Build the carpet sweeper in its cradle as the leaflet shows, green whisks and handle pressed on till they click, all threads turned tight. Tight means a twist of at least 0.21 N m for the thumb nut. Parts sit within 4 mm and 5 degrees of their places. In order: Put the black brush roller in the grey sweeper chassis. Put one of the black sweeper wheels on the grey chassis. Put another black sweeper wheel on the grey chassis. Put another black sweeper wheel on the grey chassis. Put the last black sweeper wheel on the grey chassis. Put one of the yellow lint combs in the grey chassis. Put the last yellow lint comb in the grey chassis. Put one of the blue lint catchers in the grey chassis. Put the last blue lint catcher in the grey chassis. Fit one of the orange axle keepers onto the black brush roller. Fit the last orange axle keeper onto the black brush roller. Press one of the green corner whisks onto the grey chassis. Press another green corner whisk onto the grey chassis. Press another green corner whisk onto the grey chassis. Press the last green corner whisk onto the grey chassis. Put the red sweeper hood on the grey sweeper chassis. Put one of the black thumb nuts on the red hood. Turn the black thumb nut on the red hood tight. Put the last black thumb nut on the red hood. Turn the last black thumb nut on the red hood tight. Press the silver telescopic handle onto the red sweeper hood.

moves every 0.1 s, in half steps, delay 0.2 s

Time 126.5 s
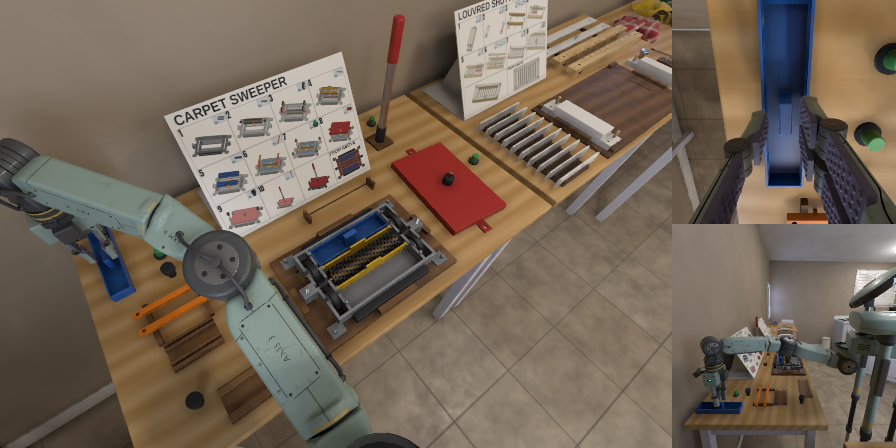C555 R379661341501600500582500558026e462614309

R500508500
hold
hold
hold
R498500500500500502482
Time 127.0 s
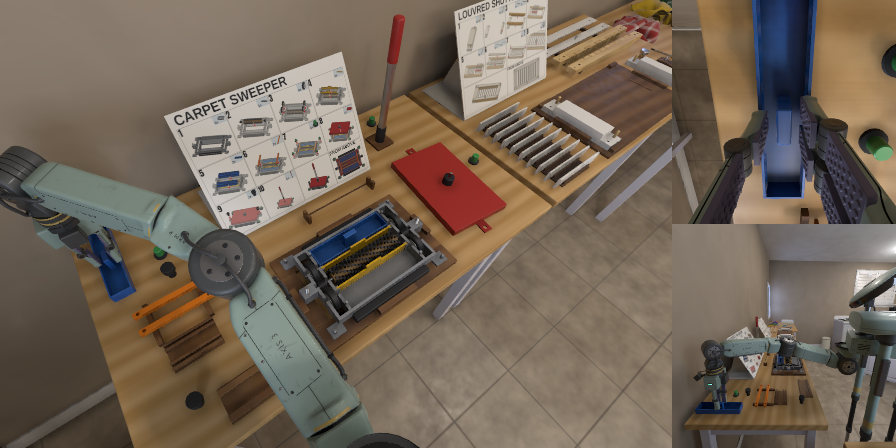C555 R380663341500600500582500558026e463615310

hold
R500500500500500500500
hold
hold
hold
R500500500500500500496
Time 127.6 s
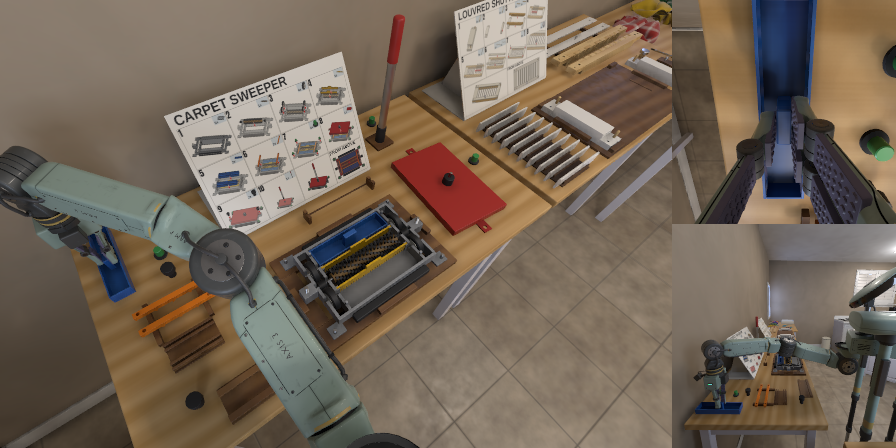C555 R379663341500600500582500558012e463615310

hold
hold
hold
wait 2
R502476500
R506452501500502500500
